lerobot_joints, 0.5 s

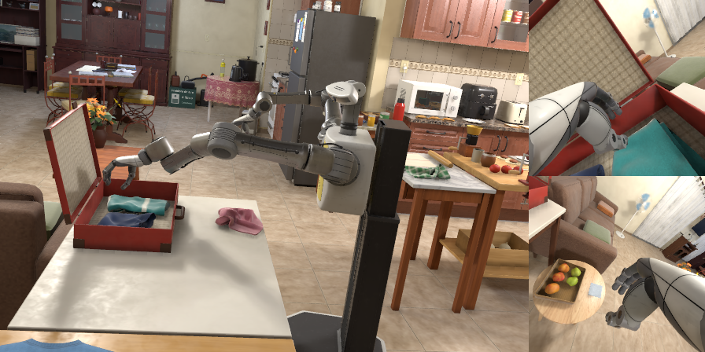R joints 58 110 -62 103 -84 47 -160, 536 -518 192, 0 0 -100, 99 -11 0, 44, tips 14 21 134, 25 81 135, 7 81 135, -11 81 131. L joints 97 26 -116 62 51 -46 101, 912 84 106, 30 6 -95, -93 -19 -31, 41, tips 14 -22 134, 25 -79 135, 7 -79 135, -11 -80 131. Torso joints 602. Base. Camera 218 1891 762, 7 -96 -29, -99 -10 11
{"right_j1.pos": 58.0, "right_j2.pos": 110.3, "right_j3.pos": -61.9, "right_j4.pos": 102.6, "right_j5.pos": -84.3, "right_j6.pos": 47.5, "right_j7.pos": -160.1, "right_grip.pos": 42, "right_thumb_x.pos": 13.7, "right_thumb_y.pos": 21.0, "right_thumb_z.pos": 133.9, "right_index_x.pos": 25.0, "right_index_y.pos": 80.9, "right_index_z.pos": 135.3, "right_middle_x.pos": 6.9, "right_middle_y.pos": 80.6, "right_middle_z.pos": 135.3, "right_ring_x.pos": -11.1, "right_ring_y.pos": 81.0, "right_ring_z.pos": 131.2, "left_j1.pos": 96.6, "left_j2.pos": 26.3, "left_j3.pos": -115.8, "left_j4.pos": 62.4, "left_j5.pos": 51.4, "left_j6.pos": -45.7, "left_j7.pos": 101.4, "left_grip.pos": 39, "left_thumb_x.pos": 14.0, "left_thumb_y.pos": -22.4, "left_thumb_z.pos": 134.0, "left_index_x.pos": 24.9, "left_index_y.pos": -79.2, "left_index_z.pos": 135.4, "left_middle_x.pos": 6.5, "left_middle_y.pos": -79.3, "left_middle_z.pos": 135.2, "left_ring_x.pos": -11.3, "left_ring_y.pos": -79.7, "left_ring_z.pos": 131.4, "t1.pos": 602.5, "forward.pos": 0.0, "left.pos": 0.0, "turn_left.pos": 0.0}

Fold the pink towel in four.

{"right_j1.pos": 57.8, "right_j2.pos": 110.2, "right_j3.pos": -62.1, "right_j4.pos": 102.7, "right_j5.pos": -84.5, "right_j6.pos": 47.0, "right_j7.pos": -160.0, "right_grip.pos": 42, "right_thumb_x.pos": 14.0, "right_thumb_y.pos": 20.8, "right_thumb_z.pos": 133.9, "right_index_x.pos": 25.0, "right_index_y.pos": 81.0, "right_index_z.pos": 135.3, "right_middle_x.pos": 6.8, "right_middle_y.pos": 80.0, "right_middle_z.pos": 135.2, "right_ring_x.pos": -11.1, "right_ring_y.pos": 81.6, "right_ring_z.pos": 131.2, "left_j1.pos": 100.8, "left_j2.pos": 31.4, "left_j3.pos": -114.8, "left_j4.pos": 73.1, "left_j5.pos": 52.4, "left_j6.pos": -49.8, "left_j7.pos": 102.6, "left_grip.pos": 42, "left_thumb_x.pos": 13.9, "left_thumb_y.pos": -20.2, "left_thumb_z.pos": 134.0, "left_index_x.pos": 24.8, "left_index_y.pos": -81.0, "left_index_z.pos": 135.4, "left_middle_x.pos": 6.5, "left_middle_y.pos": -79.8, "left_middle_z.pos": 135.2, "left_ring_x.pos": -11.3, "left_ring_y.pos": -82.0, "left_ring_z.pos": 131.3, "t1.pos": 605.3, "forward.pos": 0.0, "left.pos": -0.1, "turn_left.pos": 0.0}
